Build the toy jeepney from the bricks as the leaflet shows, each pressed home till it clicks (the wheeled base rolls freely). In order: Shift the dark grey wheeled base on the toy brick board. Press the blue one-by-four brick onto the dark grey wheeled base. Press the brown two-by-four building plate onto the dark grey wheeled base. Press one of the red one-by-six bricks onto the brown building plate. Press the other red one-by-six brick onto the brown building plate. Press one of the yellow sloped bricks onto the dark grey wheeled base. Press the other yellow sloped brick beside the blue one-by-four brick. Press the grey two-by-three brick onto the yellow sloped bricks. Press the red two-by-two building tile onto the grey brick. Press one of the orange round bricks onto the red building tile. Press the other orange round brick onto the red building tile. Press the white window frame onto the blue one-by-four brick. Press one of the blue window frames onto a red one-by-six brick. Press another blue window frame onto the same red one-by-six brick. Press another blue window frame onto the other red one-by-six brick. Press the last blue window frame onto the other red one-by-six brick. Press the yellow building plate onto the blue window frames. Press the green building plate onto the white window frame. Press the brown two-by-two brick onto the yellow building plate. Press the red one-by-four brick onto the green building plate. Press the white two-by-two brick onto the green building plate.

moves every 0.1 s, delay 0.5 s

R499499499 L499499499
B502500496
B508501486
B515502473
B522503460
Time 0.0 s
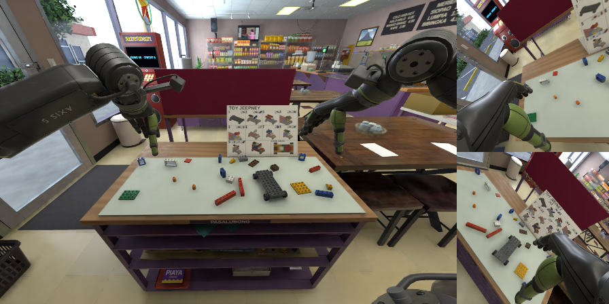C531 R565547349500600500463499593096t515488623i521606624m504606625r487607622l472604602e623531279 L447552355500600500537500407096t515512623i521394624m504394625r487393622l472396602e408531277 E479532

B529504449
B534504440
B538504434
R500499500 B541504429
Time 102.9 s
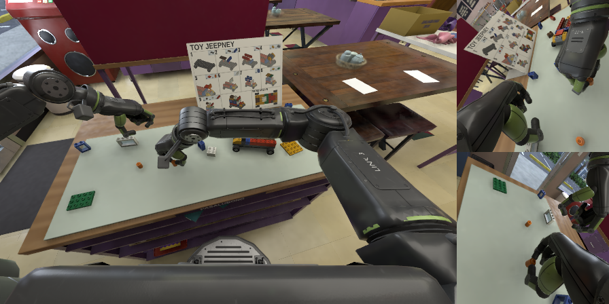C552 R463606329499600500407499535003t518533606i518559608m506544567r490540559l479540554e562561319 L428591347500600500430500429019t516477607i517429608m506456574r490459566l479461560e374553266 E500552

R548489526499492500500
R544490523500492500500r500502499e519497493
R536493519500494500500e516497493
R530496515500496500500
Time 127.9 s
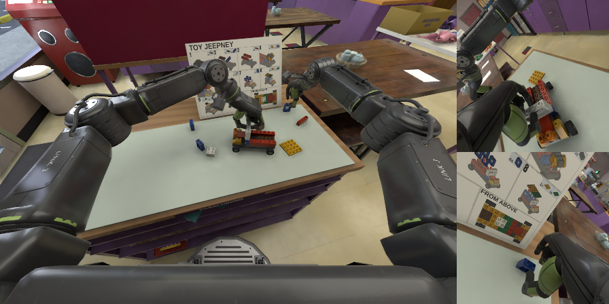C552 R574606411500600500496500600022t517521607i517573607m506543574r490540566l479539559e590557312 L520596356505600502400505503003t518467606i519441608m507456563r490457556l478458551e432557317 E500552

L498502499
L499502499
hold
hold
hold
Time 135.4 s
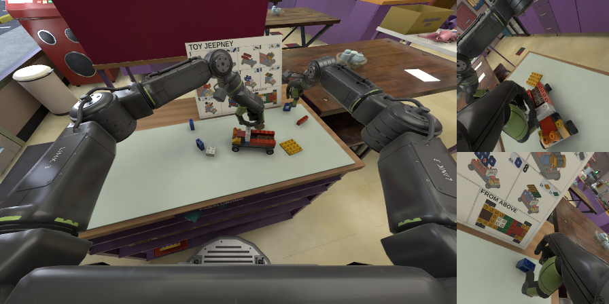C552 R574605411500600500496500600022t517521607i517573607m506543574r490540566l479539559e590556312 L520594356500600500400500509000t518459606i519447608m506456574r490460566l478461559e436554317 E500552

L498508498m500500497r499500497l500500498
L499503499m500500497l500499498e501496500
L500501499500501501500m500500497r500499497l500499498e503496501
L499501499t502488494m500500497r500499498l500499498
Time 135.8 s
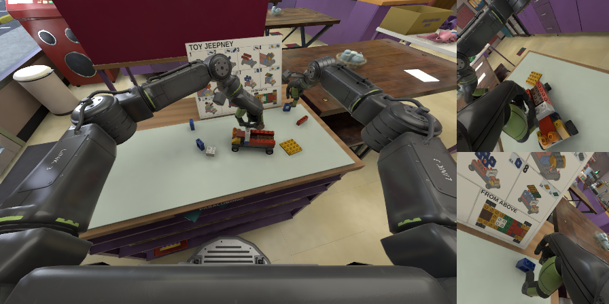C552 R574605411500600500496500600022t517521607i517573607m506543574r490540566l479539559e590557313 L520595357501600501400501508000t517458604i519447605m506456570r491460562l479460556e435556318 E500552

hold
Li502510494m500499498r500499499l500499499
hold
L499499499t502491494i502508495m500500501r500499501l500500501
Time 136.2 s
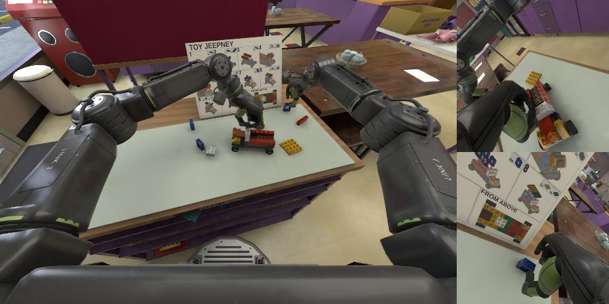C552 R574605411500600500496500600022t517521607i517573607m506543574r490540566l479539559e590557313 L520595356501600500400501508000t517458605i519448606m506456567r490460559l479460553e436555318 E500552

L499495499t501497498i501502499m500501505r500502503
L499492499t500503500i499497501m500502507r500501505l501502505
L499490499t500505501i499495501m500501506r500502505l500501504
L499493498r500500503l500501503
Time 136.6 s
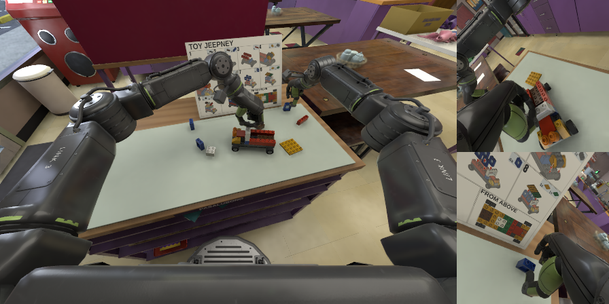C552 R573605411500600500496500600022t517521607i517573607m506543574r490540566l479539559e590556312 L520594356500600500400500509000t517458606i519448607m506455563r490459557l478459551e436554318 E500552

Lm500500502r500500502l500500502
L499499499m500500502r500500502
Lm500500502l500500502
Lt500497500i500502500m500499503r500499503l501501503
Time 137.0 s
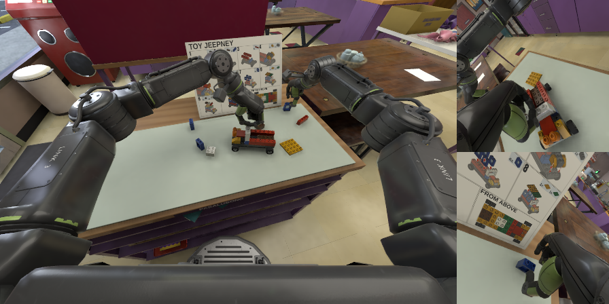C552 R573605411500600500496500600022t517521607i517573607m506543574r490540566l479539559e590556312 L520593356500600500400500509000t517459606i519446607m507457569r490460560l479460554e436553317 E500552

L499499499t500495500i500505500
L498500499
L498503499t500499500i500503500
L498506499t501497498i501504498m500500499r500500499l500500499
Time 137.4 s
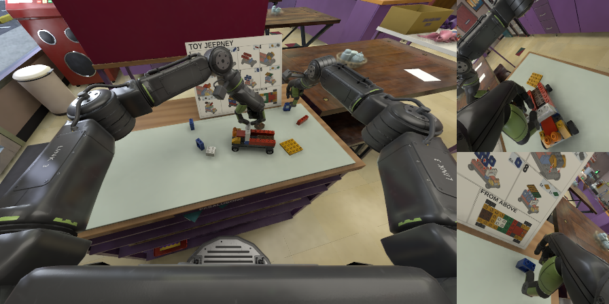C552 R574605411500600500496500600022t517521607i517573607m506543574r490540566l479539559e590556312 L520592356500600500400500509000t517463607i518443608m507457572r490460564l478460557e436553317 E500552

L498509499t502492495i502508495m500500497r500500497l500500498
L497512499t502488493i502511493l501500497
L497512498t501493496i501506497m500500497r500500497
L496516497t501489494i501510495m500500497r499500497l501500497
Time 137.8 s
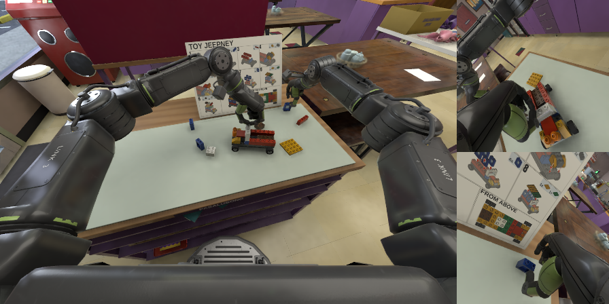C552 R574605411500600500496500600022t517521607i517573607m506543574r490540566l479539559e590556312 L520592356500600500400500509000t517459607i519446608m507456574r490459566l479461560e436553317 E500552

L497517497t501488494i501510495m500500497
Lm500500497r500500497l500500498
L498511499m500500497r500499497l500500498
L499503499m500500497l500500498
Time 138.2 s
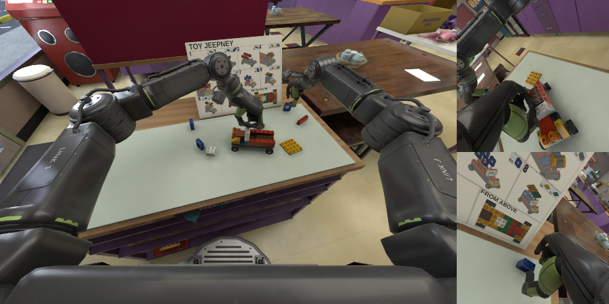C552 R574605411500600500496500600022t517521607i517573607m506543574r490540566l479539559e590556312 L519595356501600501400501509000t518458605i521448606m507456571r491460564l479461557e435555318 E500552

L500501500m500500497r500499497l500499498
Lm500500497
Lm500499498r500499498l500499499
L498502499l500499499
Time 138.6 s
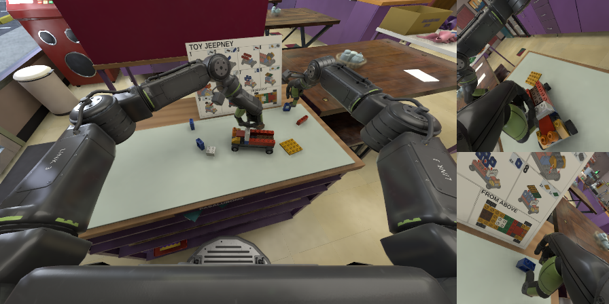C552 R574605411500600500496500600022t517521607i517573607m506543574r490540566l479539559e590556313 L519595357502600501400501509000t518458604i519448605m507456568r490460560l479461555e435556318 E500552

Lm500499499r499499499
L499500499t502490494i502509495m499500500
L499497499t501495497i501505498m500500502r500501502l500500502
L499493499t501502500i500498500m500501507r500502506l500501503
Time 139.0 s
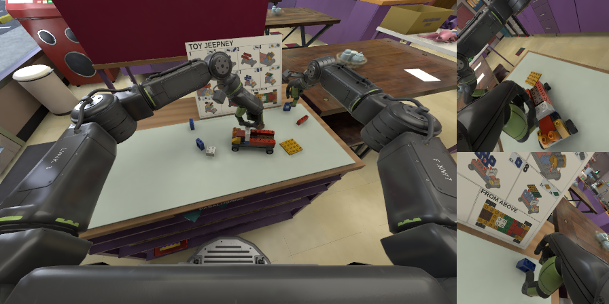C552 R573605411500600500496500600022t517521607i517573607m506543574r490540566l479539559e590556313 L520594356500600500400500509000t517458605i519448606m507456564r490459557l479460552e436555318 E500552

L499490499t500505501i499495501m500501510r500501505l501502507
L499491499i499496501l501501505
Lm500500505r500500502
Lr500500502l500500502
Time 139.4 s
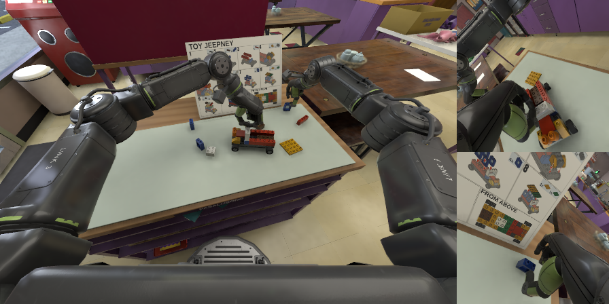C552 R574605411500600500496500600022t517521607i517573607m506543574r490540566l479539559e590556312 L519594356500600500400500509000t517458606i519448607m506455563r490458556l478459552e436555317 E500552

Lr500500502
Lr500500502
Lt500495500i500505500r500501502
L499500498
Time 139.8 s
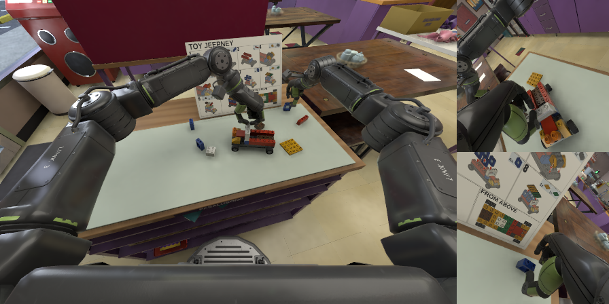C552 R574605411500600500496500600022t517521607i517573607m506543574r490540566l479539559e590556312 L519591356500600500400500509000t517462606i519443608m506457573r490459562l479461558e436553317 E500552

L499502498i501505500r500500501
L499506499t500499499i500502499e500499500
L498509499t501498498i501503498m500500498r500499498l501499498e500503500
L497512499m500500497r500500497e499506500
L497514498m500500497r500500497l501500497e498510499
